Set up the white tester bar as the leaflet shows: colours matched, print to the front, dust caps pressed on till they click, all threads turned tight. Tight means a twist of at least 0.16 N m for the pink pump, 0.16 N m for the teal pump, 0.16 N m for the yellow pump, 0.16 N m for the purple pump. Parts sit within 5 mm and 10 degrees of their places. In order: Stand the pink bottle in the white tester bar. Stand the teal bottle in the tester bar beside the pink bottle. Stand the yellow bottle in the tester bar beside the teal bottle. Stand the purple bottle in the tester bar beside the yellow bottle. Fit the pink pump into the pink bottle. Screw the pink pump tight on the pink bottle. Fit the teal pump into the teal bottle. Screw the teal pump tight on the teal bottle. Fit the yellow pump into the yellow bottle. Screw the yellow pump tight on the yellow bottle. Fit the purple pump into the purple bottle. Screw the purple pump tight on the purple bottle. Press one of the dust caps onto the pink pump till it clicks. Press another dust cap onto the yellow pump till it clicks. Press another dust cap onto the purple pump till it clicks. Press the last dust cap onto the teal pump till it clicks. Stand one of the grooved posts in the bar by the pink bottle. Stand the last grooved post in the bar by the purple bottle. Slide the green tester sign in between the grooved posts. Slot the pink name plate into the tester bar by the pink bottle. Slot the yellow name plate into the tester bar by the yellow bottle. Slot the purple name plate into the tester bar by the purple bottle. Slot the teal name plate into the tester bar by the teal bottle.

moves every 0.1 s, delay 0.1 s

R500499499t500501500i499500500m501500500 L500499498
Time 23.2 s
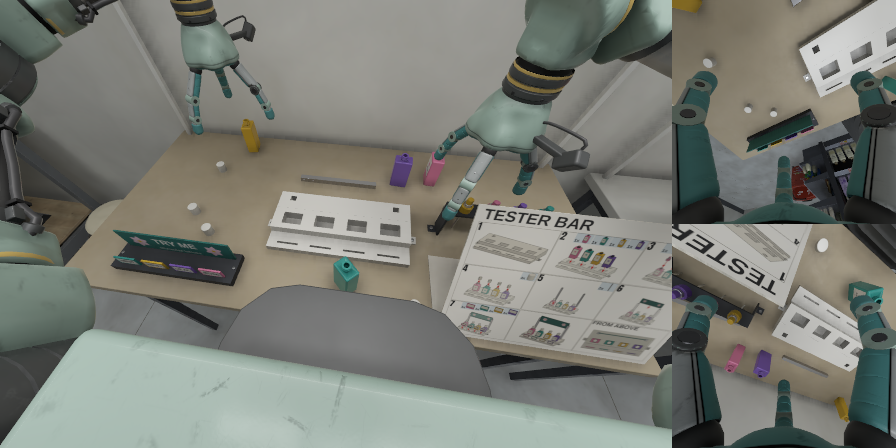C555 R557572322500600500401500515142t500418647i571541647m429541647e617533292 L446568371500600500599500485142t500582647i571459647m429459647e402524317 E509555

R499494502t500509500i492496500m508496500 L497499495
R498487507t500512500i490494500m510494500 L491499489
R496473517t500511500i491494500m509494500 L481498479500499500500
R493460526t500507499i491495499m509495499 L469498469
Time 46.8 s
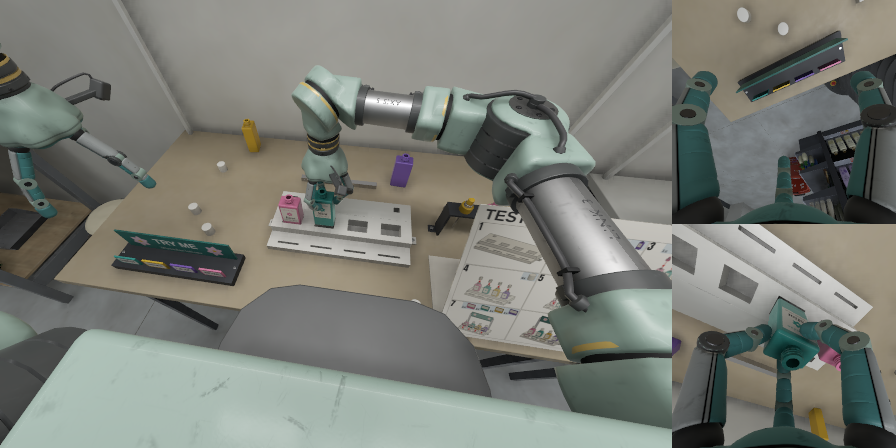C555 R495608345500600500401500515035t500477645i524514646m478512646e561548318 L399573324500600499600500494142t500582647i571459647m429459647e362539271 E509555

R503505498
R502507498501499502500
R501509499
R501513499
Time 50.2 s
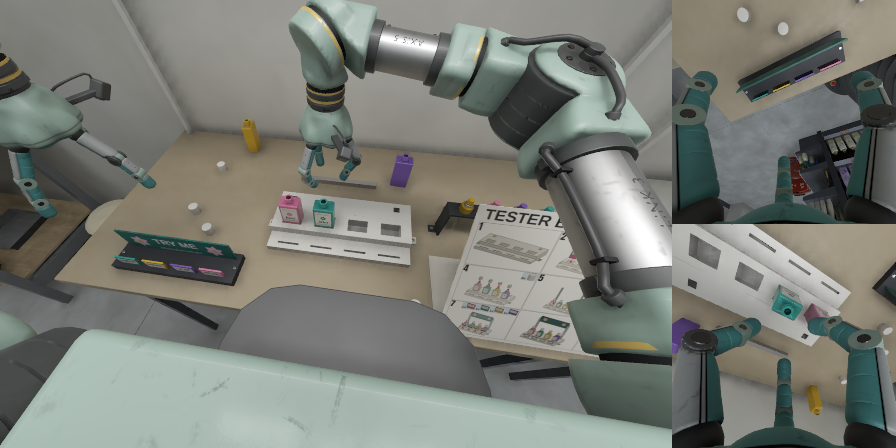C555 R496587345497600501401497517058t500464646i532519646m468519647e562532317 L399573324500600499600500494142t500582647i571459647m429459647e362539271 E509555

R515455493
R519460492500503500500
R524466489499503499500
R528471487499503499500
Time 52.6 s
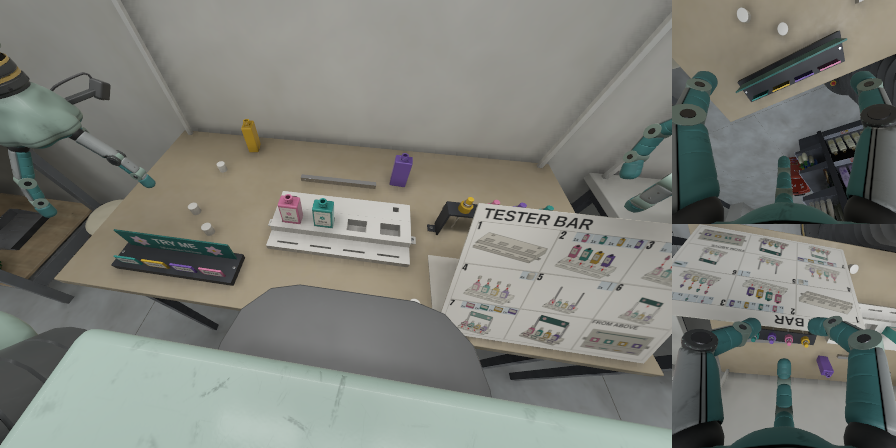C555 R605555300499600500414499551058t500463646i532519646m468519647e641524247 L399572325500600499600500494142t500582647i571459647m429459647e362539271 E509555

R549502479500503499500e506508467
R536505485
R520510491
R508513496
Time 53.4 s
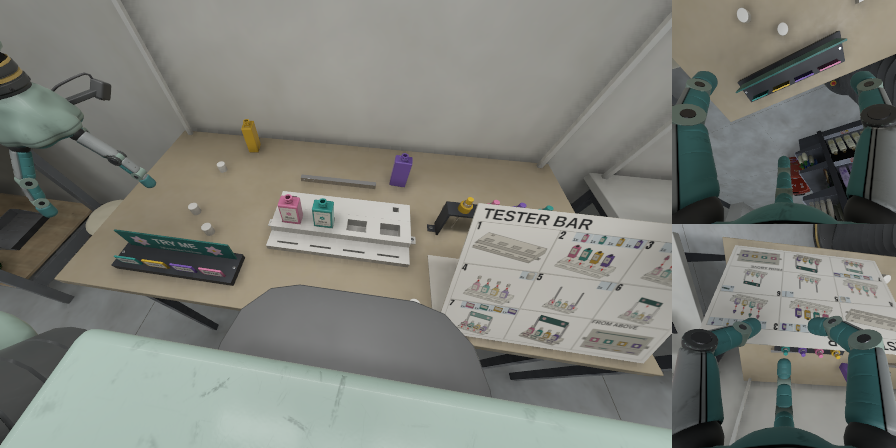C555 R626560292500600500416500555058t500463646i532519646m468519647e645531231 L399572325500600499600500494142t500582647i571459647m429459647e361539271 E509555

hold
hold
B498503495
B494509486
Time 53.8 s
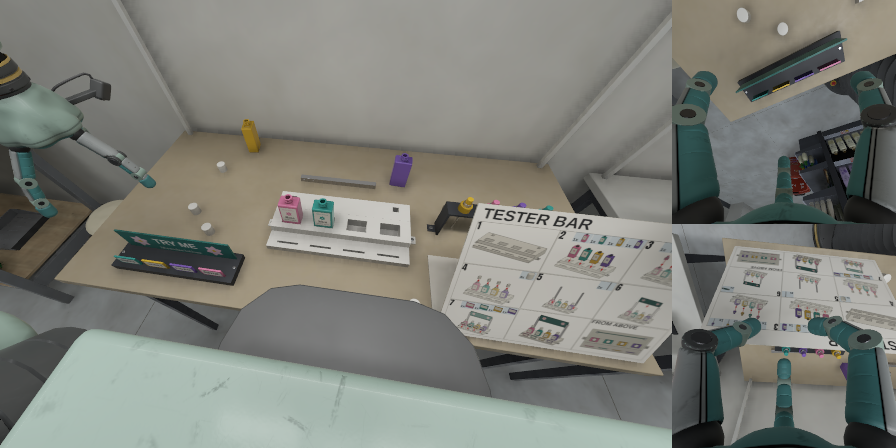C555 R626560291500600500417500555058t500463646i532519646m468519647e645531231 L399572325500600499600500494142t500582647i571459647m429459647e361539271 E509555

B490516475
B486522466
B482528457
B478534448
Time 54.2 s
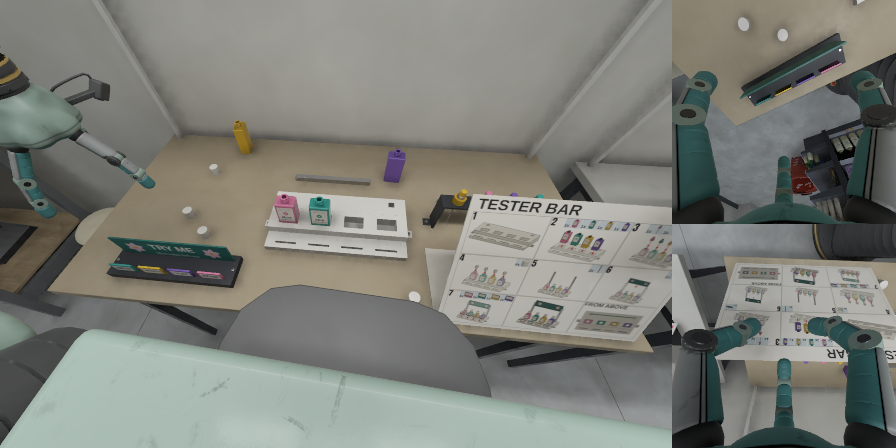C555 R625560291499600500417500555058t500463646i532519646m468519647e644531230 L398572324499600499600501494142t500582647i571459647m429459647e360539270 E509555

B475539440
B473544433
B472548427
B471551422
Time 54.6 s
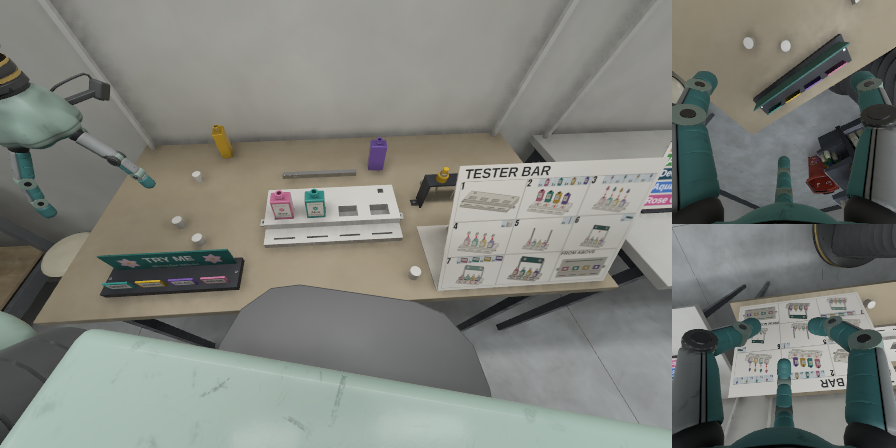C555 R625560291500600500417500555058t500463646i532519646m468519647e644531231 L398572325500600500600500494142t500582647i571459647m429459647e361539271 E509555

B469553419
B468554418
B468555417
B468555417
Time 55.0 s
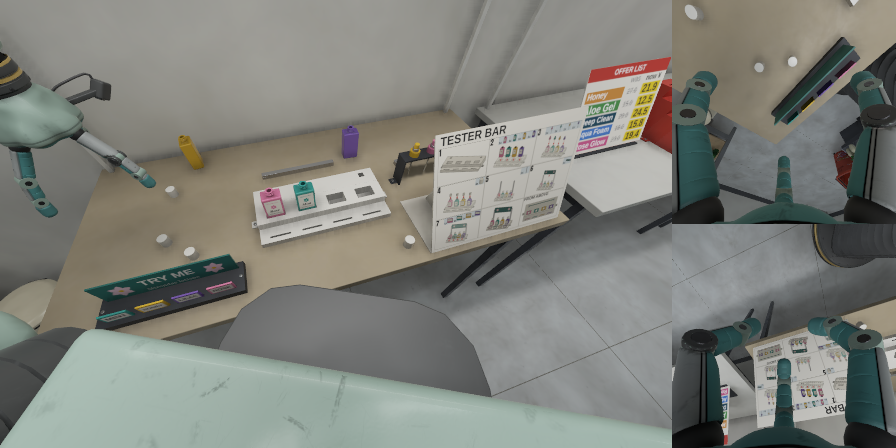C555 R626560292500600500417500555058t500463646i532519646m468519647e645531231 L399572325500600499600500494142t500582647i571459647m429459647e361539272 E509555

B469553419
B470550423
R499499500 B472547428
B473544433
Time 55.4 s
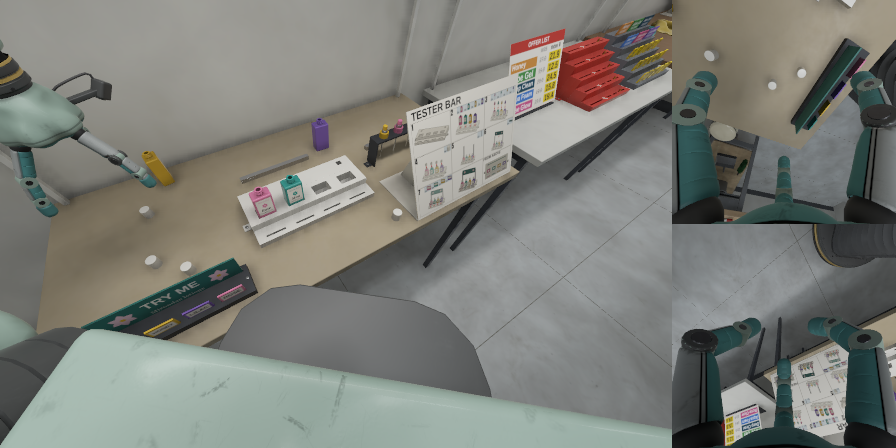C555 R626560292500600500417500555058t500463646i532519646m468519647e645531232 L399572325500600499600500494142t500582647i571459647m429459647e362539272 E509555

B476540440
B479534448
B482528456
B486522465
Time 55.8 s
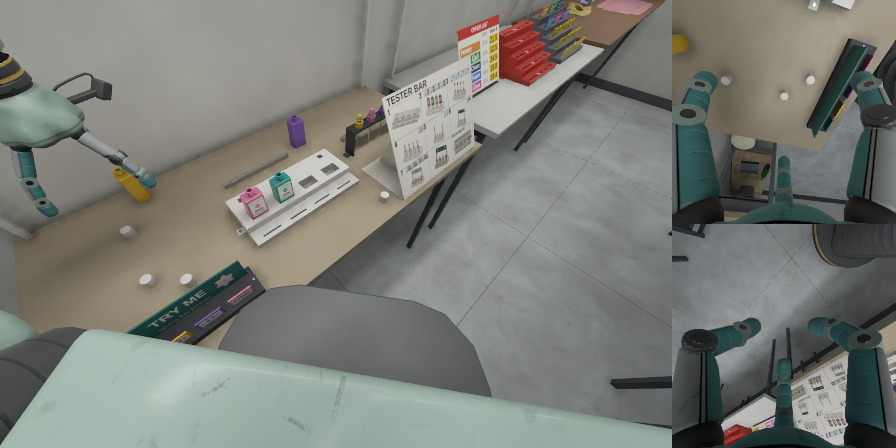C555 R626560292500600500417500555058t500463646i532519646m468519647e646531232 L399573325500600499600500494142t500582647i571459647m429459647e362539272 E509555

B490516475
B494509486
hold
hold
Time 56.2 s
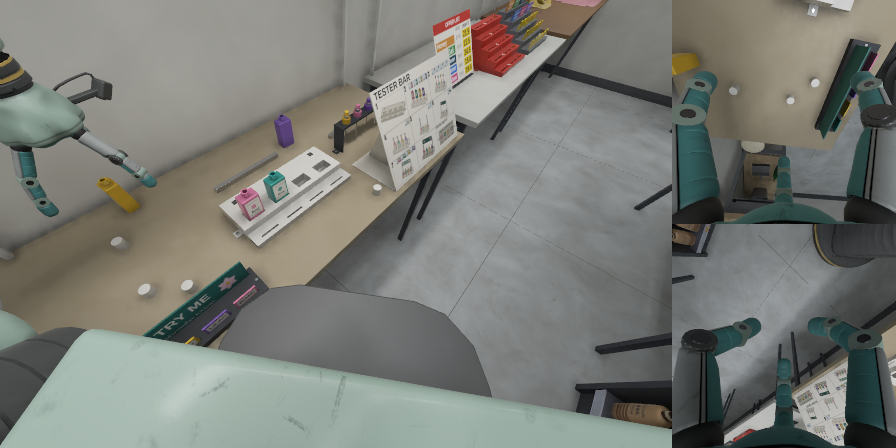C555 R626560292500600500417500555058t500463646i532519646m468519647e646531232 L399573325500600499600500494142t500582647i571459647m429459647e363539272 E509555

hold
hold
hold
hold
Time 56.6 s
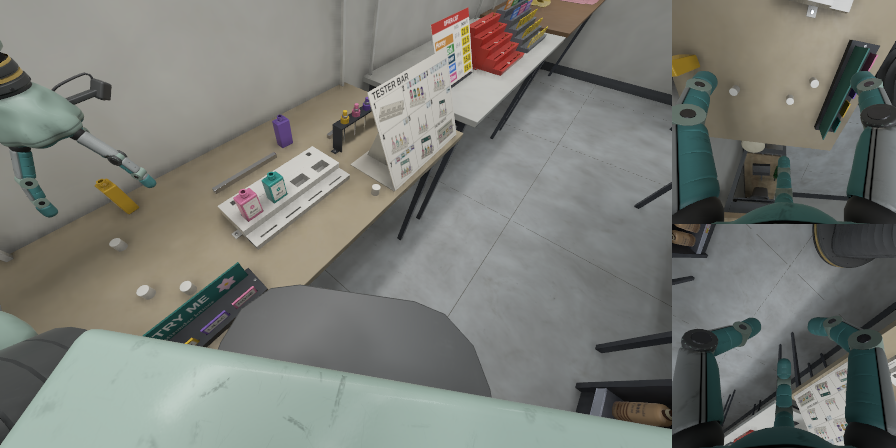C555 R625560292500600500417500555058t500463646i532519646m468519647e644531231 L399572325500600499600500494142t500582647i571459647m429459647e361539271 E509555

hold
hold
hold
E506497
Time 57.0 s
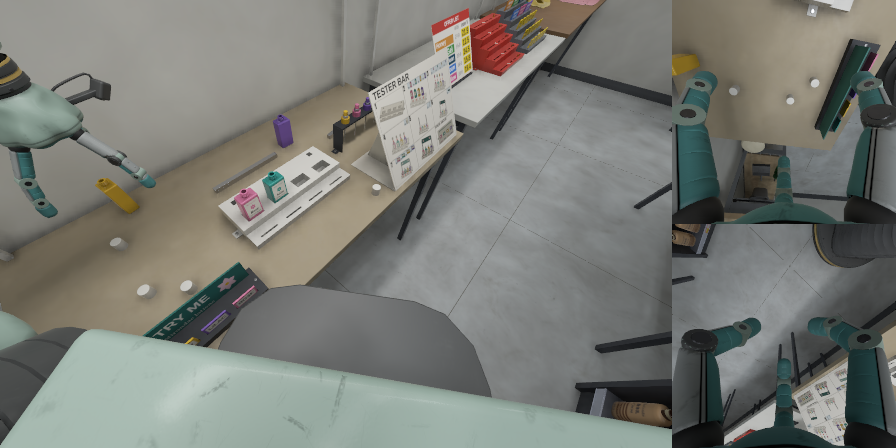C555 R626560291500600500417500555058t500463646i532519646m468519647e645531231 L399572325500600499600500494142t500582647i571459647m429459647e362539271 E509555

E527485
E557468
E585452
E596446
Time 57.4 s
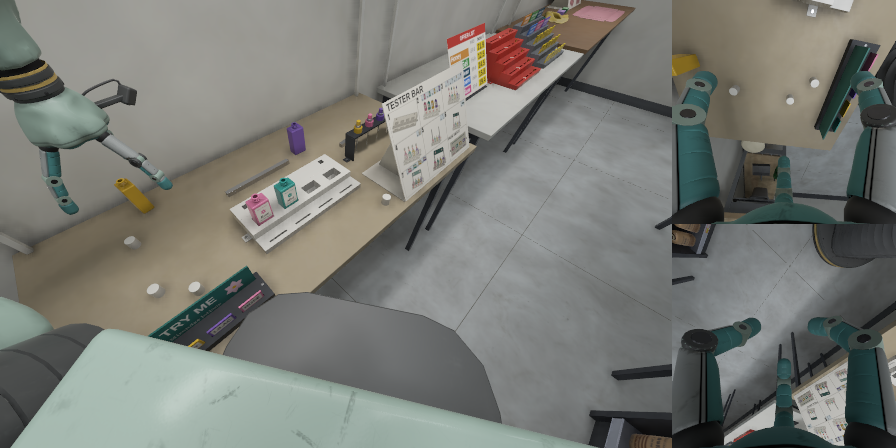C552 R630561279500600500422500562058t500463646i532519646m468519647e644532218 L407573333500600499599500485142t500582647i571459647m429459647e366540283 E514552

E584453
E554469
hold
hold
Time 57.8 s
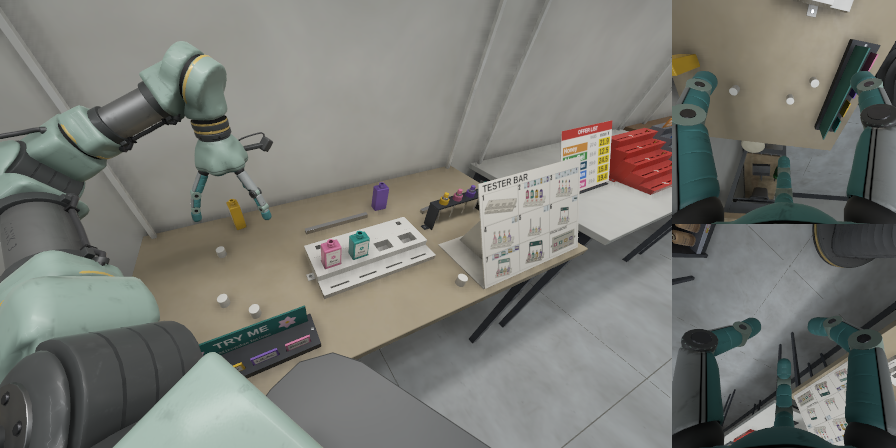C541 R639565229500600500449500586058t500463646i532519646m468519647e631536166 L449578357499600500587500452142t500582647i571459647m429459647e392544325 E534540

hold
hold
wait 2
L508495501t500495500i495503500m504503500
L517491503t500488500i489506500m511506500
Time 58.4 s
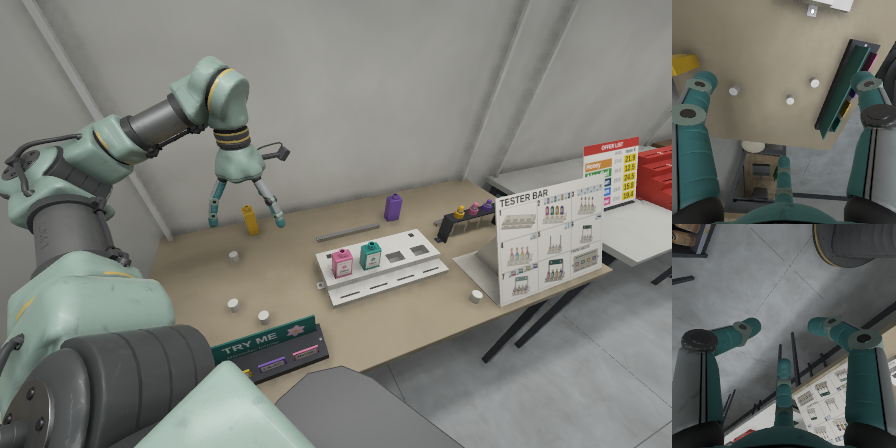C539 R639566224500600500452500588058t500463646i532519646m468519647e628537161 L454578358499600500586500449142t500582647i571459647m429459647e396545328 E536539

L526485507500497500500t500489500i490506500m510506500
L529483510500494500500t500491500i491505500m509505500
L524483513500491499500t500494500i490506500m510505500
L516485516500489499500t500495500i490506500m510505500
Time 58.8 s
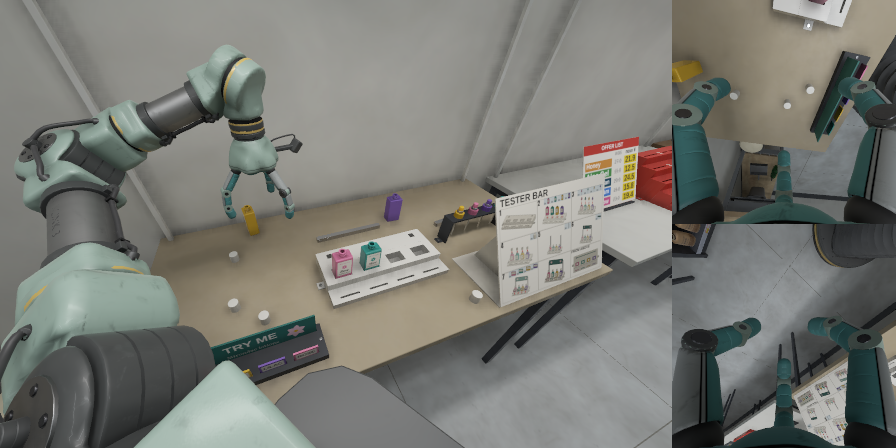C539 R639566224500600500452500588058t500463646i532519646m468519647e629537161 L462574361499600499587500452121t500569647i559466647m441466647e402539333 E536539

L503487518500487499500t500494500i491505500m509505500
L493490519500486499500t500493500i490506500m509506500
L484493520500483499500t500492500i490506500m510506500
L477495521500480499500t500492500i490506500m510506500
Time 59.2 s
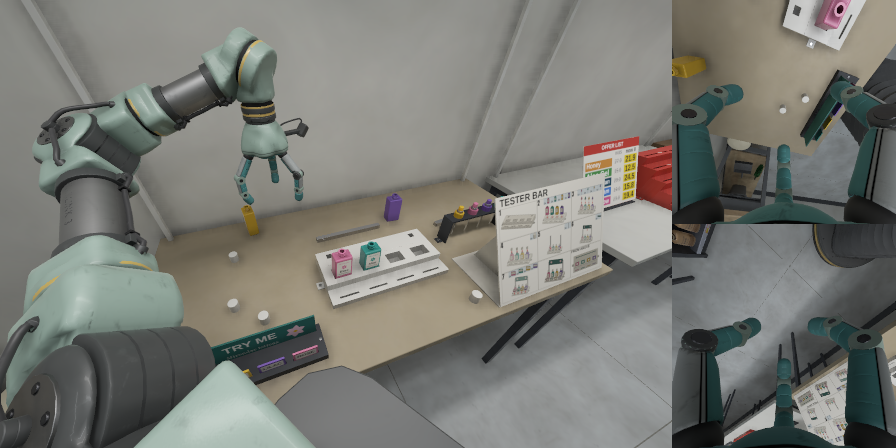C539 R639566224500600500452500588058t500463646i532519646m468519647e628537161 L465569367500600499594499466098t500561647i547473647m452472647e407536336 E536539

L469497522500473499500t500492500i490506500m510506500
L462498524500467498500t500492500i496502500m504503500
L459500524500462498500t500492500i496502500m505503500
L460502524500461498500t500489500
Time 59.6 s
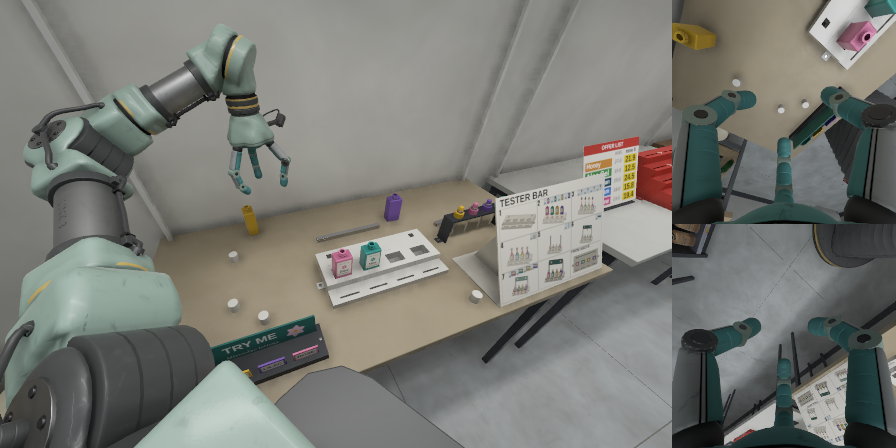C539 R639566224500600500452500588058t500463646i532519646m468519647e628537161 L455568376503600499600497498074t500551647i536479647m463479647e404537334 E536539

L462506524501461499500t500497500i493504499m507504499
L464509525501460499500t500488498i482510495m518510495
L467512525501461499500t500496499i497502499m503502499
L471514525501462498500t500498500i506497501m494497501
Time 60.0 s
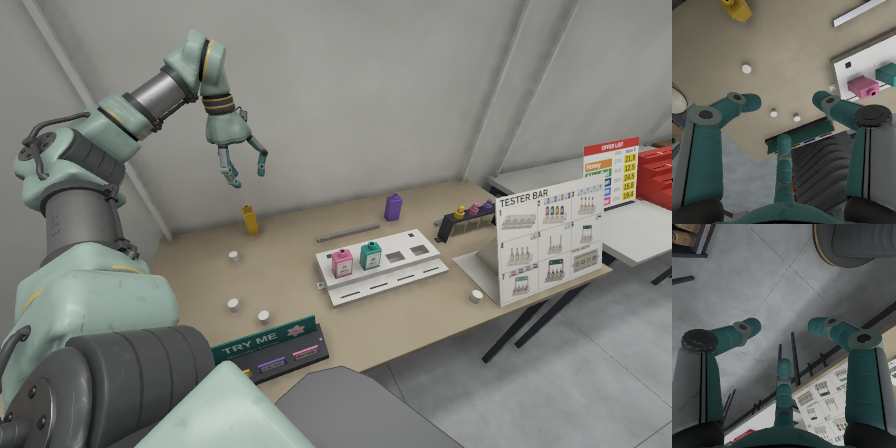C539 R639565224500600500452500588058t500463646i532519646m468519647e629537161 L441570385505600501588495547055t500541647i528484646m472484646e401540332 E536539

L476516524502464499500
L479518523502465499500
L482521523502465499500
L484524523502464499500
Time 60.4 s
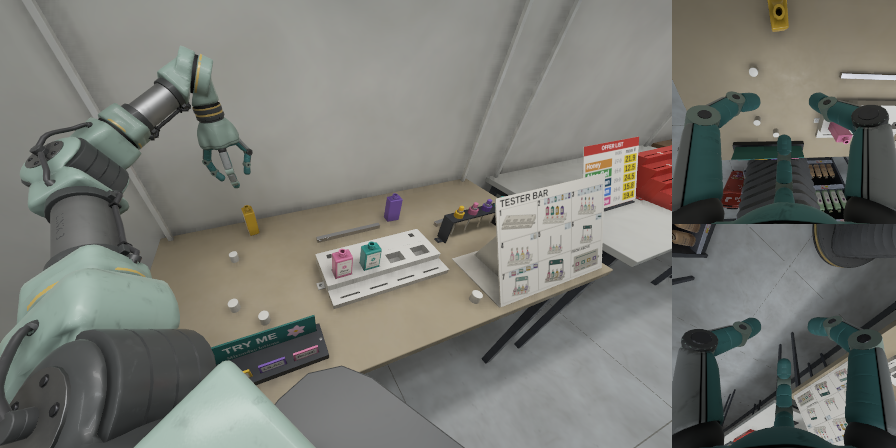C539 R639565224500600500452500588058t500463646i532519646m468519647e629537161 L431577395506600505556493582061t500539647i533481646m467481646e401544332 E536539

L487529526503462500500
L488535529503459500500
L489543533503455500500
L490548536503454500500
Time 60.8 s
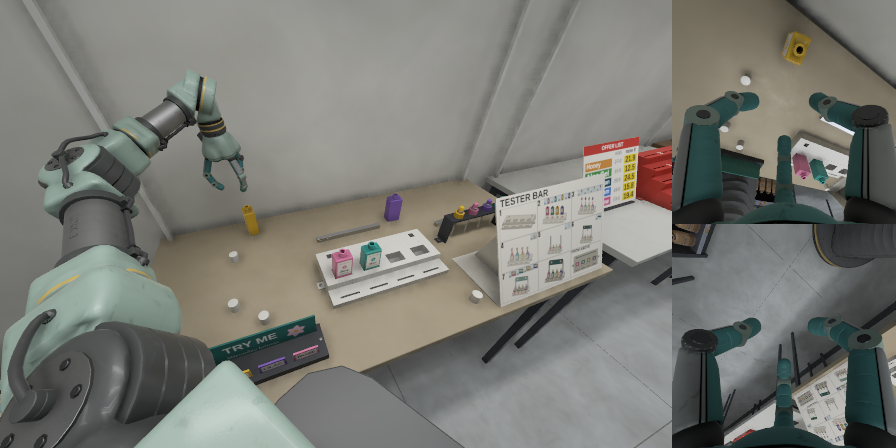C539 R639565224500600500452500588058t500463646i532519646m468519647e629537161 L426588405503600509511490599062t500539647i534481647m466481647e403547335 E536539

L491550537503458500500
L492548533503466500500
L494539523502479501500
L497527512502490501500
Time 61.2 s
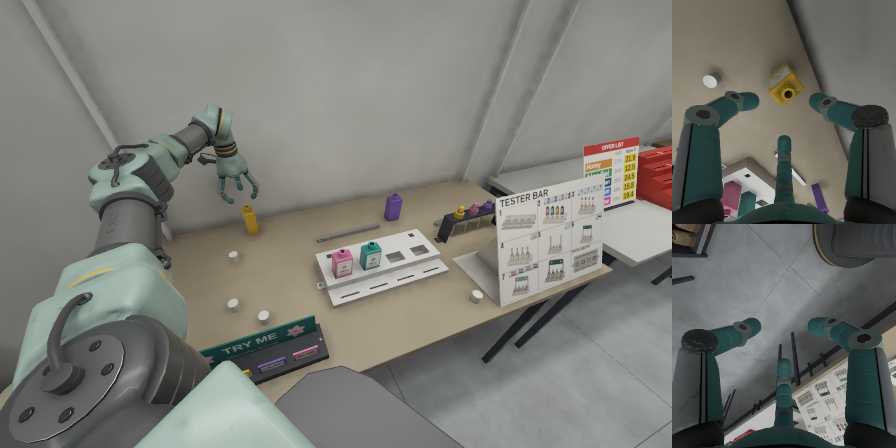C539 R639565224500600500452500588058t500463646i532519646m468519647e629537161 L422606419497599512459488590062t500539647i534481647m466481647e413553342 E536539

L499514503
hold
hold
L500498499500500500500
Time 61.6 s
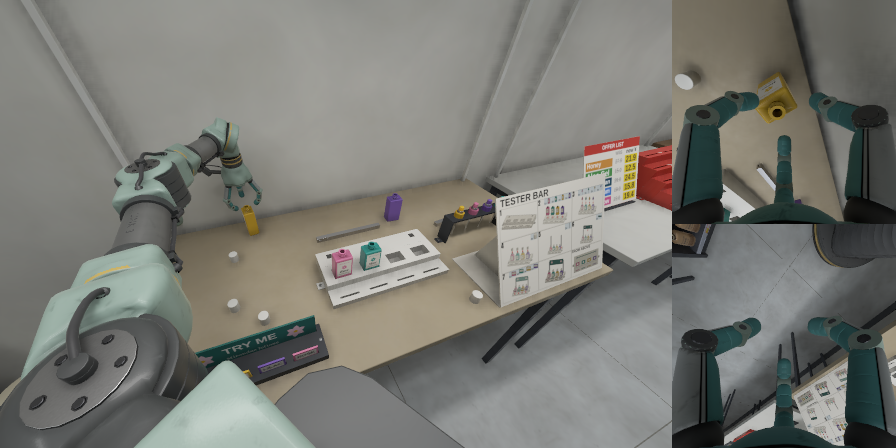C539 R639565223500600500452500588058t500463646i532519646m468519647e628537161 L421614422495599513451486586062t500539647i534481647m466481647e417556344 E536539

hold
hold
L501505499
L501512499
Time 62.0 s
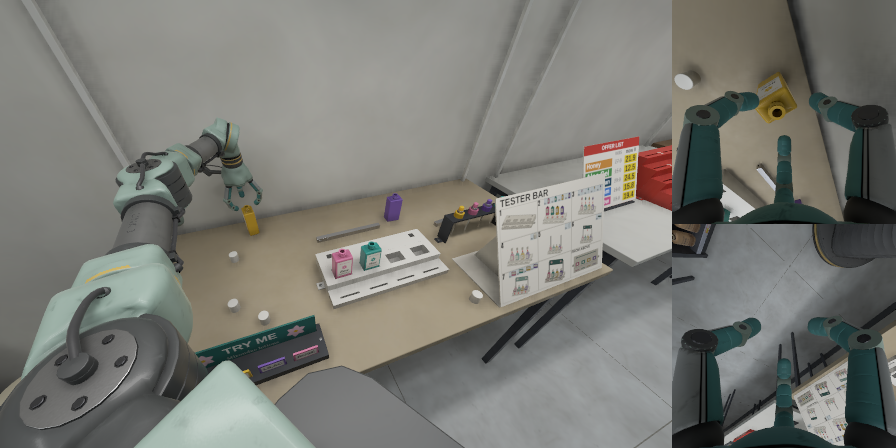C539 R639566224500600500452500588058t500463646i532519646m468519647e628537161 L421614422495599513451486586062t500539647i534481647m466481647e417556344 E536539

L501520499
L500524499
L500521498
L500515498
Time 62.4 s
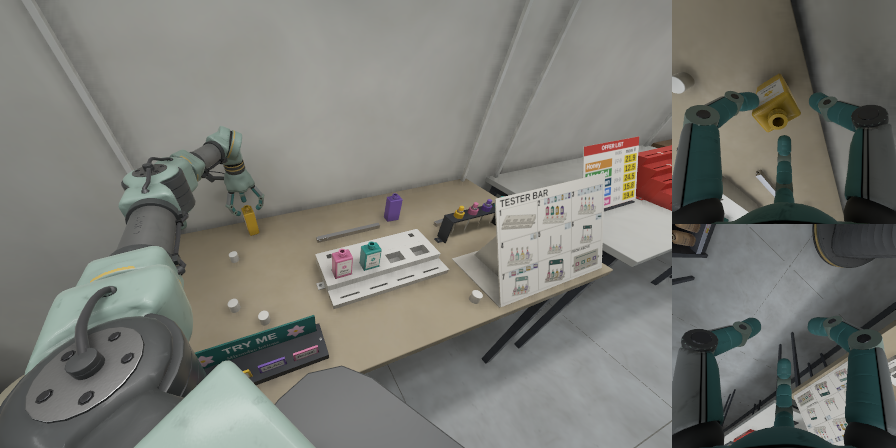C539 R639565224500600500452500588058t500463646i532519646m468519647e628537161 L421621422495599513451486586062t500539647i534481647m466481647e418559344 E536539

hold
hold
L500499499
L500499499500501500500
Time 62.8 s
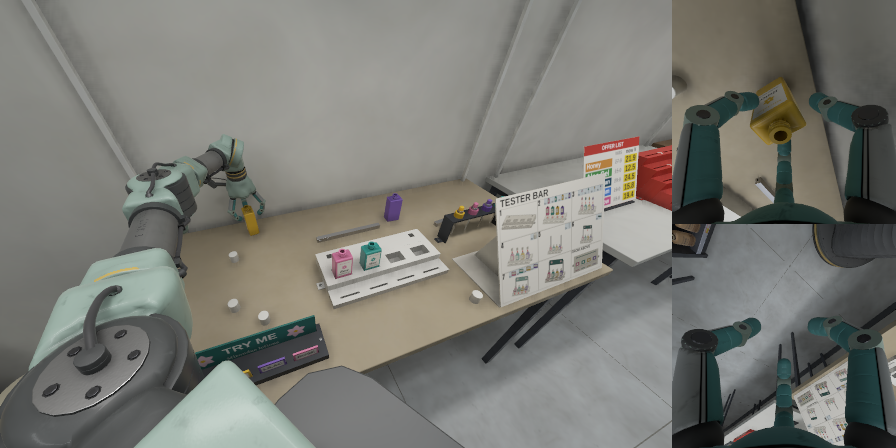C539 R639565224500600500452500588058t500463646i532519646m468519647e628537161 L421625422495599513451486586062t500539647i534481647m466481647e418561344 E536539

hold
hold
Lt500496500i496502500m504502500
Lt500495500
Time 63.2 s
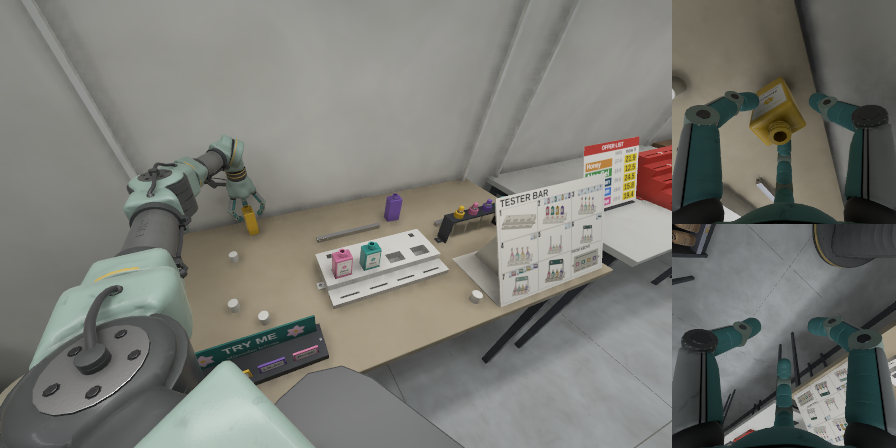C539 R639565224500600500452500588058t500463646i532519646m468519647e628537161 L421626422495599513452487587062t500539647i534481647m466481647e419561344 E536539

Lt500495500i496502500m504502500
Lt500495500i496502500m504502500
Lt500495500i496502500m504502500
Lt500495500i496502500m504502500
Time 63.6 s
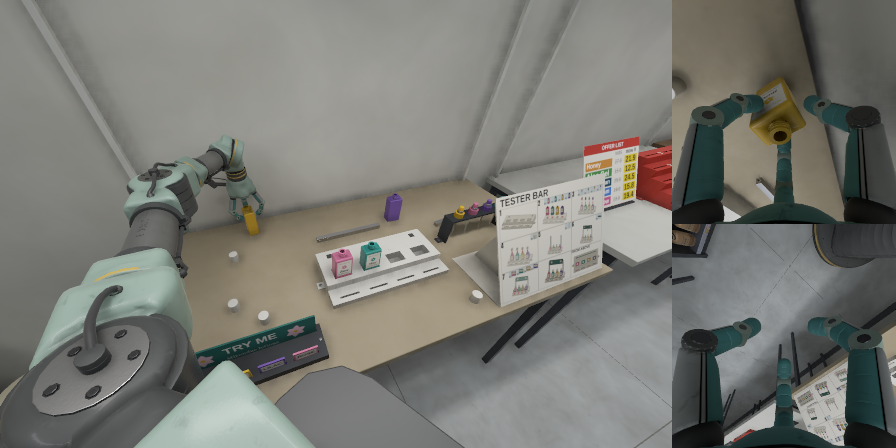C539 R639565224500600500452500588058t500463646i532519646m468519647e628537161 L421625422495599513452487587049t500532647i529484647m471484646e419561345 E536539

Lt500495500i496502500m504502500
Lt500495500i496502500m504502500
Lt500495500i496502500m504502500
Lt500499500i499500500m501500500
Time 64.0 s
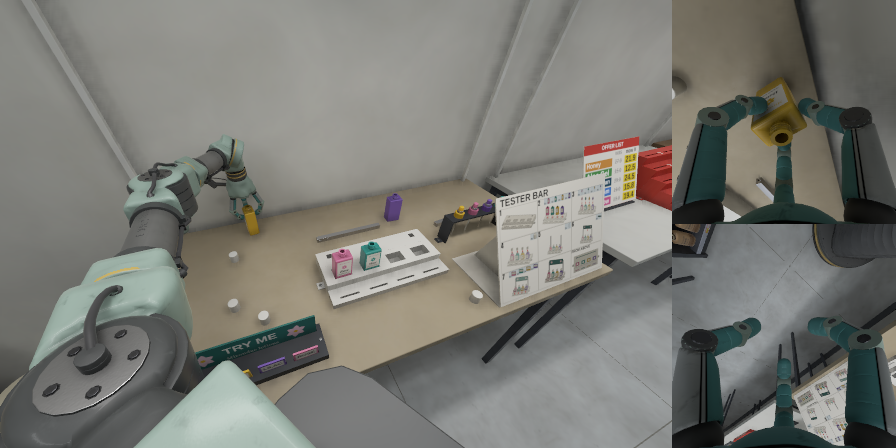C539 R639565224500600500452500588058t500463646i532519646m468519647e628537161 L421625422495599513452487587040t500526647i525485647m475486647e419561345 E536539

Lt500492496i488507495m511506495
Lt500483492i477513488m522513488
L500497498t500477489i471517483m529517483
L500491498t500480490
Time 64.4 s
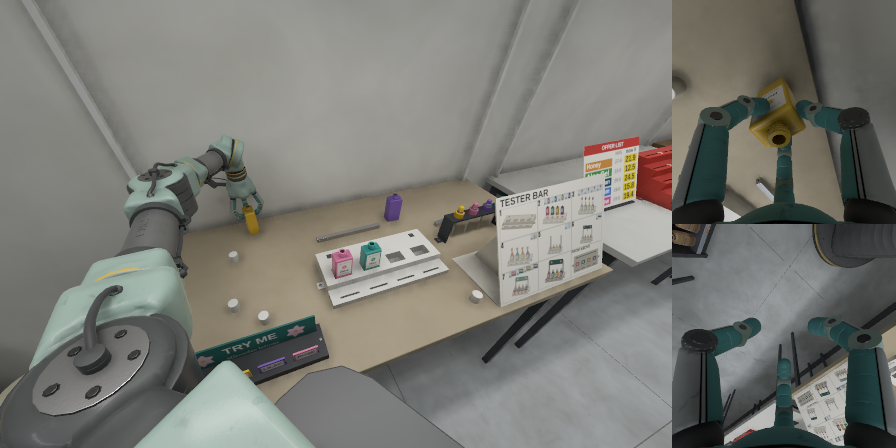C539 R639565224500600500452500588058t500463646i532519646m468519647e628537161 L421626422495599513452487587034t500522645i523488646m477488645e419561344 E536539

L500483498t500483491i472514484m529513484
L502471498500497500500t500488494i471511484m530510484
L505460497500495500500t500490496i470509484m530509484
L509456495500493500500
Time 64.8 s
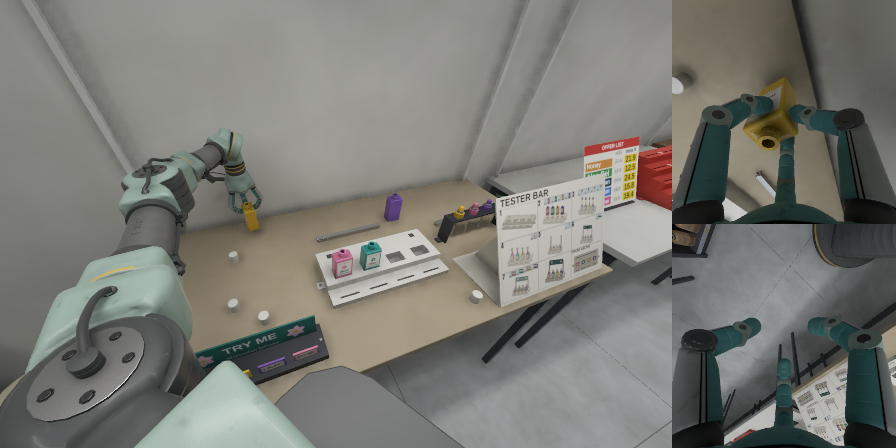C539 R639565224500600500452500588058t500463646i532519646m468519647e629537161 L422619422495599513450487586027t500515642i523491645m477492645e418559344 E536539

L512458494500493500500i469508483m531508483
L516465492500492500500
L521469491500492500500t500491495m532508483
L526474489500492500500i469508483m531507483
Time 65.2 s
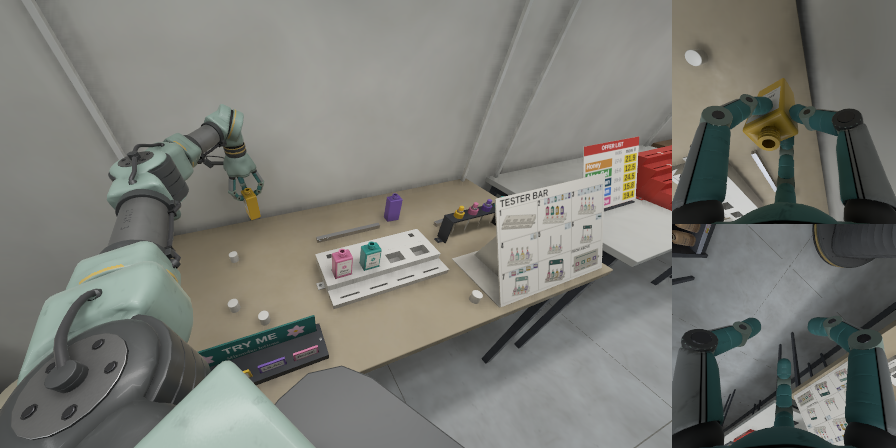C539 R639565224500600500452500588058t500463646i532519646m468519647e628537161 L427604420494599513442486581027t500515643i523491645m477491645e417552344 E536539

L530478488500492500500t500492496m531507484
L534484487500491500500i469507484m531507484
L539488485500489500500t500493497m531506484
L547492482500486499500
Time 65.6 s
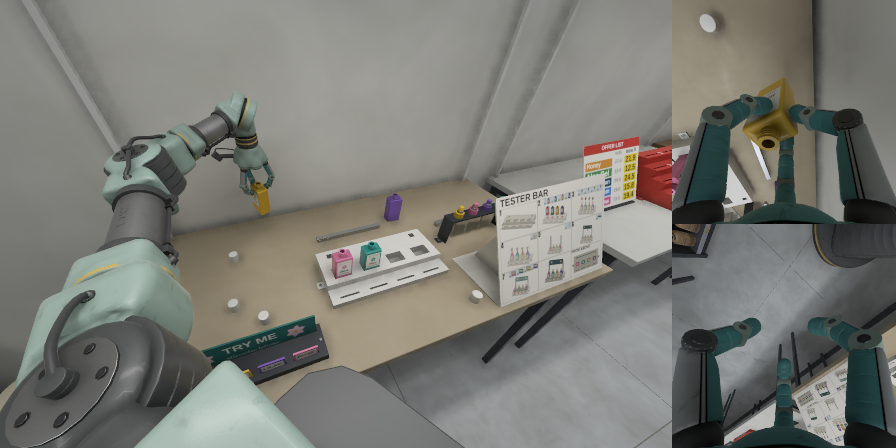C539 R639565224500600500452500588058t500463646i532519646m468519647e628537161 L438597416492599512434486574027t500515643i523490645m477491645e417549344 E536539

L555495479499484499500t500494497
L562497477499481500500i468506483e525497511
L566498476499480500500m532506483e531496513
L568498475500478500500t500495497m532505483
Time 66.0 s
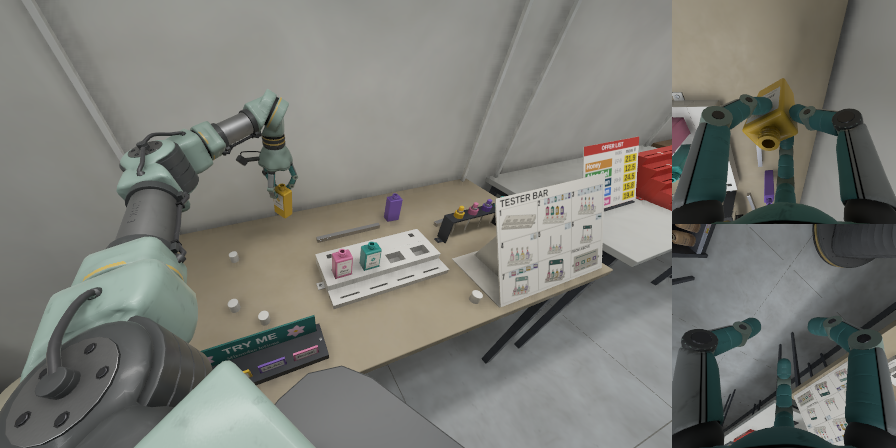C539 R639566224500600500452500588058t500463646i532519646m468519647e629537161 L459596409490599510420486558027t500515643i523490645m477491645e422549346 E536539

L569499474500477499500t500495498
L569499474500477500500t500496498i468506483
L568499475500477500500
L568498475500477500500t500496498i468505483m533504483
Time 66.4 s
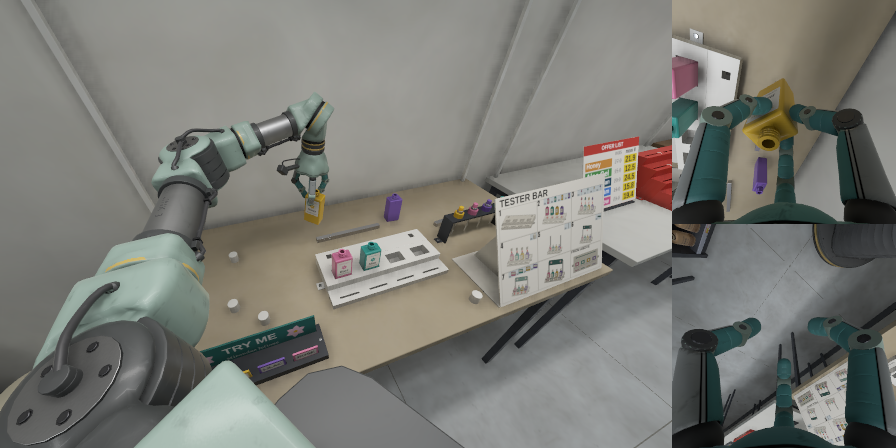C539 R639566224500600500452500588058t500463646i532519646m468519647e628537161 L484596400487599507406486532027t500515643i523490645m477490645e435548351 E536539

L567498475500477499500t500497499e554497507
L567499475500478499500i467505483
L567499475500479499500t500498499
L568498475500480499500e563496498
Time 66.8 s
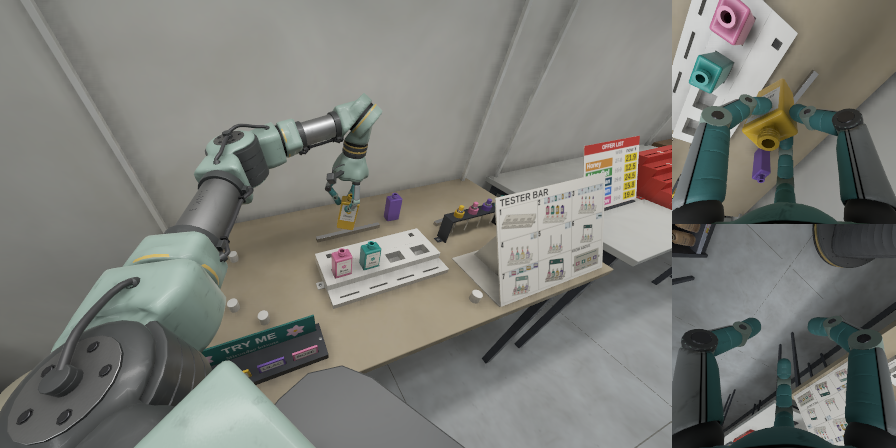C539 R639565223500600500452500587058t500463646i532519646m468519647e628537161 L510596391486599503401486504027t500515643i523490645m478490645e454547354 E536539

L566498475500481499500i467504482
L562498477500483499500t500499499i466504482
L556501479500486499500m533504482
L544507483500489500500t500499500
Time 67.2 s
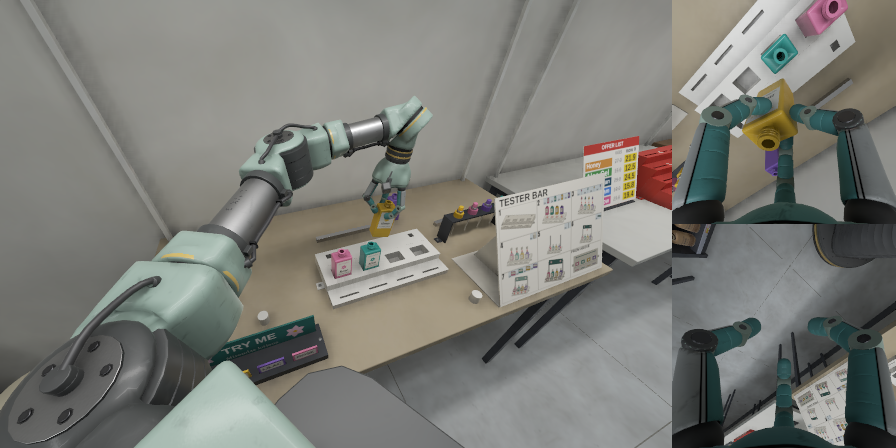C539 R639566223500600500452500588058t500463646i532519646m468519647e628537161 L534596382486599500403486481027t500516643i523490645m477490645e476546352 E536539

L530516488500492500500
L515529493500493499500
L506538497500493499500
L500537499
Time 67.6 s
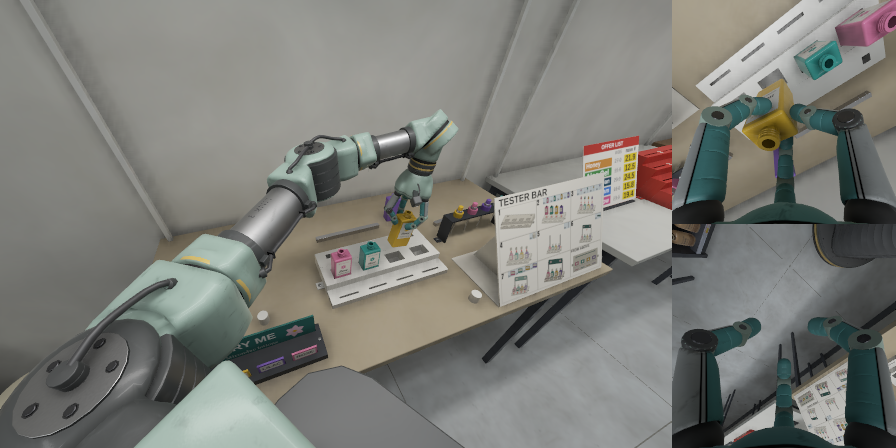C539 R639566224500600500452500588058t500463646i532519646m468519647e627537161 L545604378486599498406486470028t500516643i523490645m477490645e489550349 E536539

L499528500
L498515499
hold
L498499499
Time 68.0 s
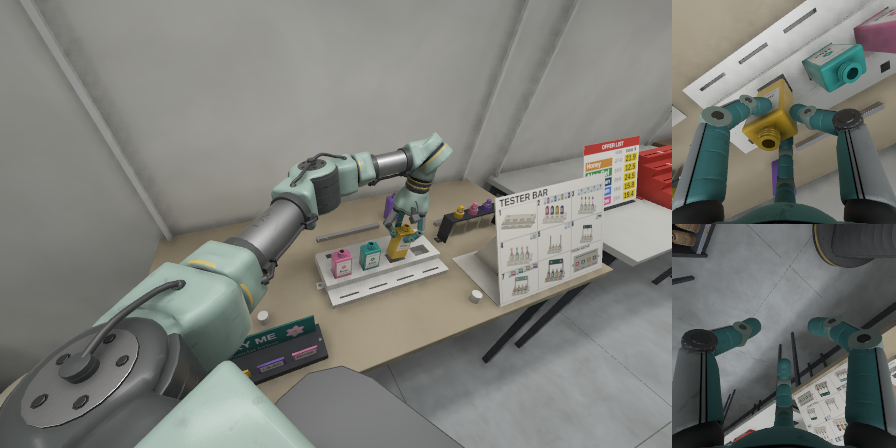C539 R639566223500600500452500588058t500463646i532519646m468519647e628537161 L546614378486599497407486467028t500516643i523490645m477490645e490558349 E536539

hold
hold
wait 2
L498499500t500499500
L497499500
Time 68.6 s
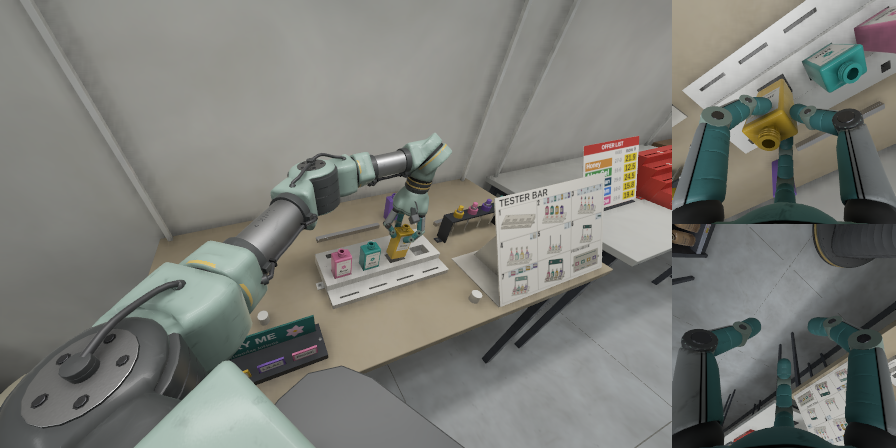C539 R639566223500600500452500588058t500463646i532519646m468519647e628537161 L546614378487599497406486467028t500516643i523490645m477490645e489558349 E536539

hold
L497499500
hold
hold
L495500498501500496500
